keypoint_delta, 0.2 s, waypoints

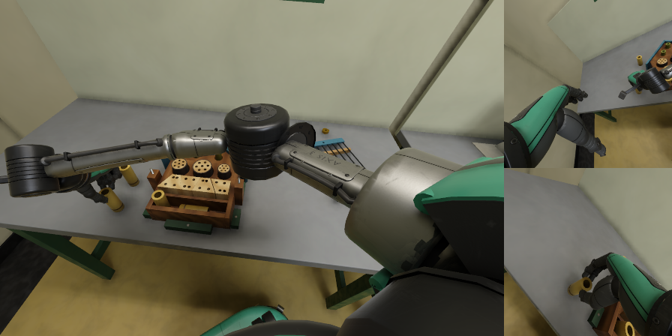R -346 428 291, -1 100 0, -23 0 97, 23, tips 15 29 124, 24 67 125, 6 67 125, -10 41 57, -21 41 52. L -464 108 90, 0 100 0, 32 0 -95, 96, tips 15 12 123, 21 -106 124, 4 -106 125, -13 -107 122, -28 -104 102. Base. Head -28 43. Camera 505, 3 74 67, 100 -4 0

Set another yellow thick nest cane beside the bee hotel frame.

R500478500496500514503500486t501509498i499494499m500496499r500500500l500500500 L500500500 B500500500
